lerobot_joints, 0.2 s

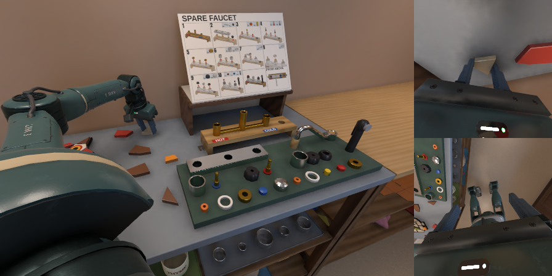R joints 145 20 -104 90 -39 97 -113, 349 -46 352, 0 0 -100, 0 -100 0, 110. L joints 69 86 -75 60 -87 70 -2, 396 705 19, 22 9 -97, -42 91 -1, 39. Torso joints 339. Base. Head 45 34. Camera 92 62 435, 58 58 -57, 71 -71 0
{"right_j1.pos": 145.3, "right_j2.pos": 19.5, "right_j3.pos": -104.0, "right_j4.pos": 90.2, "right_j5.pos": -38.6, "right_j6.pos": 97.2, "right_j7.pos": -112.7, "right_grip.pos": 100, "left_j1.pos": 69.1, "left_j2.pos": 85.5, "left_j3.pos": -75.4, "left_j4.pos": 59.5, "left_j5.pos": -87.3, "left_j6.pos": 70.3, "left_j7.pos": -1.5, "left_grip.pos": 35, "t1.pos": 338.9, "forward.pos": 0.0, "left.pos": 0.0, "turn_left.pos": 0.0, "pan.pos": 45.0, "tilt.pos": 34.5}

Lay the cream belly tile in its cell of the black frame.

{"right_j1.pos": 145.3, "right_j2.pos": 19.6, "right_j3.pos": -104.0, "right_j4.pos": 90.2, "right_j5.pos": -38.6, "right_j6.pos": 97.2, "right_j7.pos": -112.6, "right_grip.pos": 100, "left_j1.pos": 70.3, "left_j2.pos": 85.8, "left_j3.pos": -74.4, "left_j4.pos": 59.8, "left_j5.pos": -88.3, "left_j6.pos": 72.5, "left_j7.pos": -1.1, "left_grip.pos": 31, "t1.pos": 338.9, "forward.pos": -0.3, "left.pos": 0.1, "turn_left.pos": 0.0, "pan.pos": 45.0, "tilt.pos": 34.5}
